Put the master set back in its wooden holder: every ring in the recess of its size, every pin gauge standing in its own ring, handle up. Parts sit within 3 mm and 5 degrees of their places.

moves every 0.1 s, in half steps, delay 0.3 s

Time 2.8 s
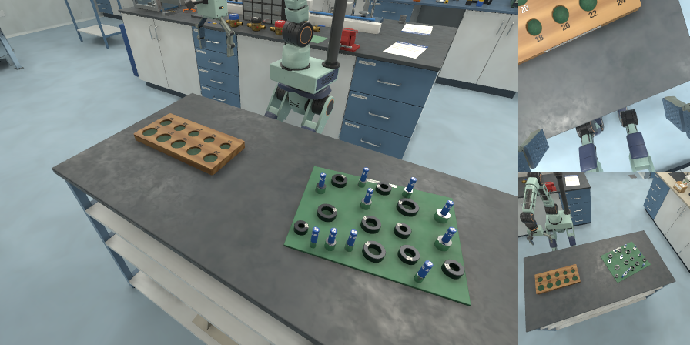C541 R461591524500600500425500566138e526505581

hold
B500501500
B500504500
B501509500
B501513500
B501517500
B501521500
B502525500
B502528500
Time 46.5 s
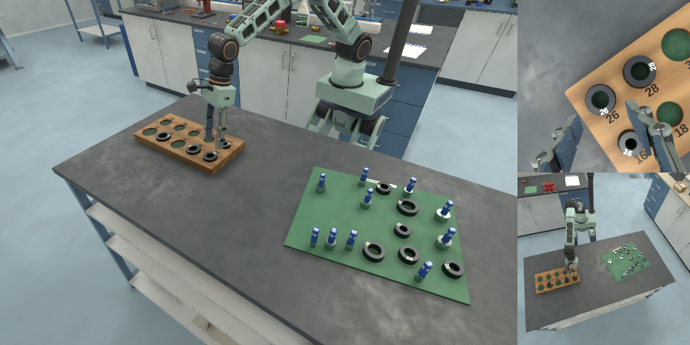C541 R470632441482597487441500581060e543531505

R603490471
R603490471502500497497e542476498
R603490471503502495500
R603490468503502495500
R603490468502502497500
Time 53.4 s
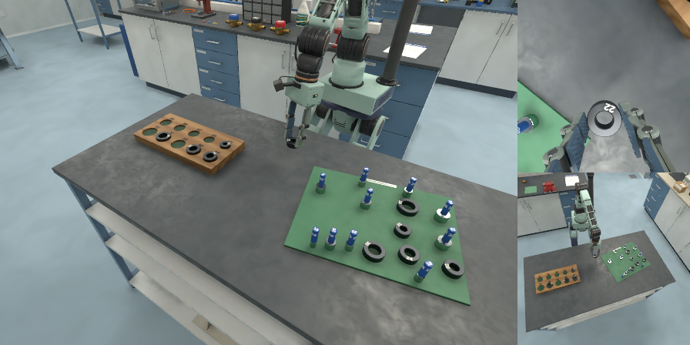C541 R524627438489599493446500584043e570514509

R402502549500500504500
R406504546
R403502547
R401504546499500502500
R404504545
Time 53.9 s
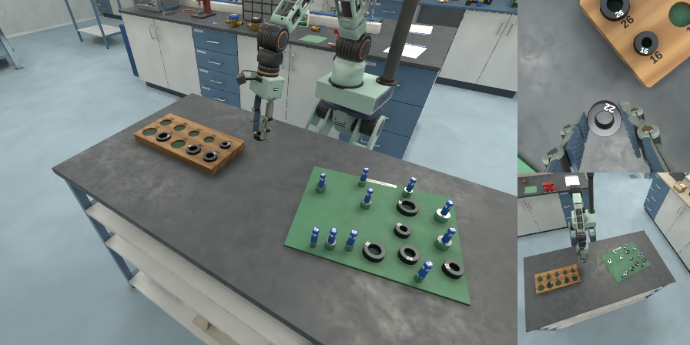C541 R497629451486599492446500584043e559517512

R404504545498500503500
R404502545
R403502547
R404504545
R403504547498500503500
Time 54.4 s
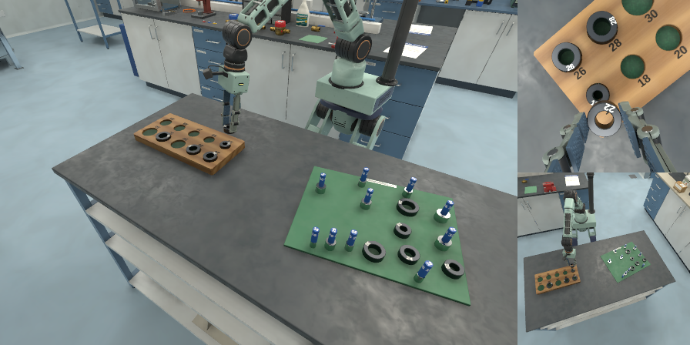C541 R470630463485598491446500584043e545524515

R404504545
R404504545
R404506545
R409510543
R417512538
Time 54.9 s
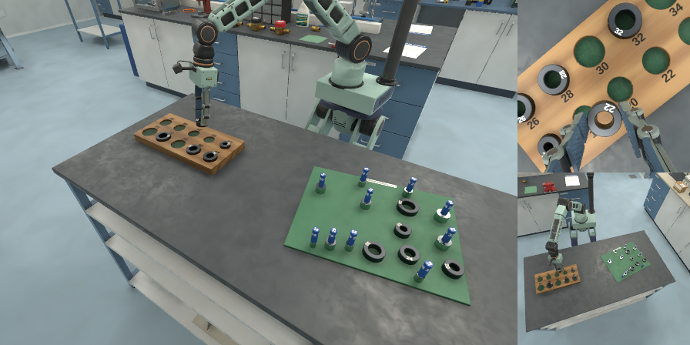C541 R444631476485598490446500584043e529537519

R440516526500500504500
R463518516
R483512506
R492506502
hold
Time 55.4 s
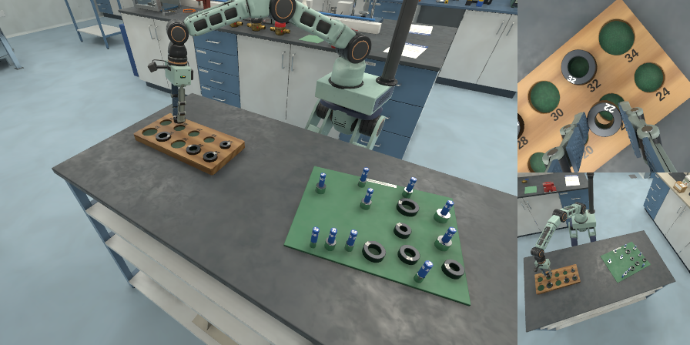C541 R424635486484598489446500584043e517554521

hold
hold
hold
R503508499
R503518499
R504524500
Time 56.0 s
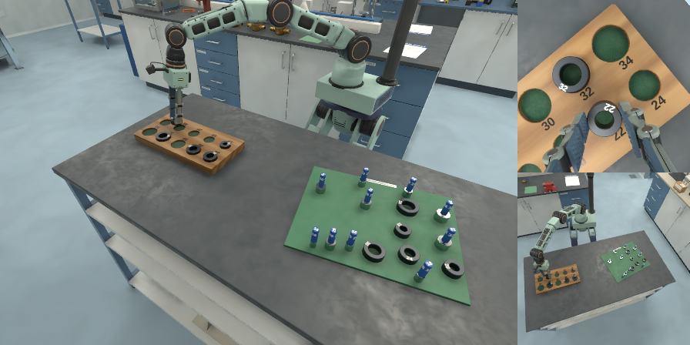C541 R422637486483598489446500584043e516556521

R507526504
R506520506
R504516505
R502510501
R498508499
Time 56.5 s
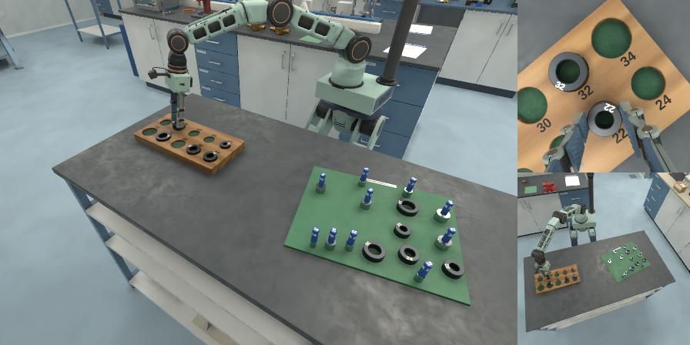C541 R423642486483598490446500584043e516555522

hold
R498502499
hold
hold
R500500500500500500511
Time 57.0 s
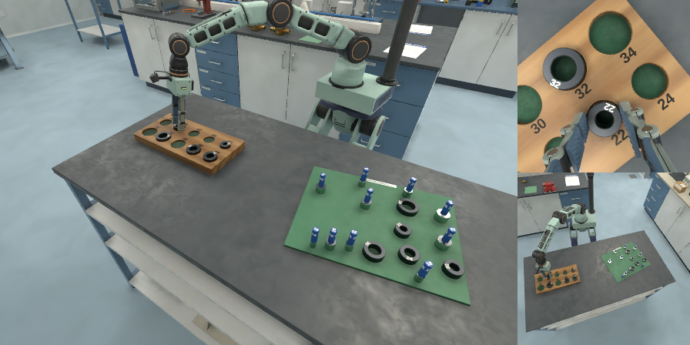C541 R423644487483598489446500584043e516556521

hold
hold
hold
R501492498
R501480498
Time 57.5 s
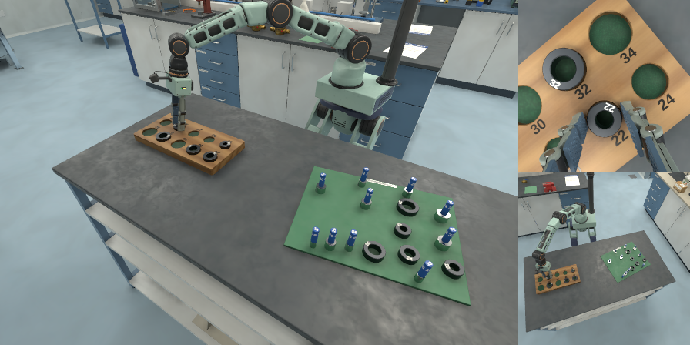C541 R423644487483598490446500584055e516556521

R512462491
R533448477
R557448459
R576460446
R584478439501498498500
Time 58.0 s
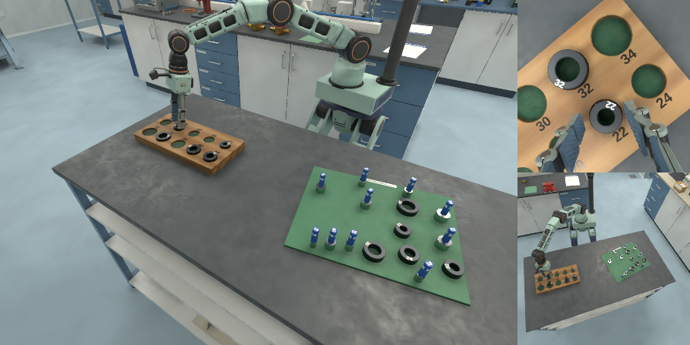C541 R425639485483598489446500584055e519550521

R588488437499496497500
R590494438499494497500
R590498438501494498500
R589500435501494498500
R588500437
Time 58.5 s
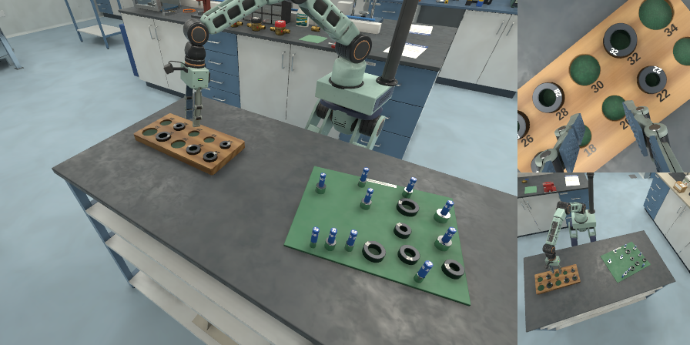C541 R446631470484598489444500583055e534534515

R590498438500494500500
R588498437500492500500
R589500435499494497500
R589500435499494497500
R591500436501492498500
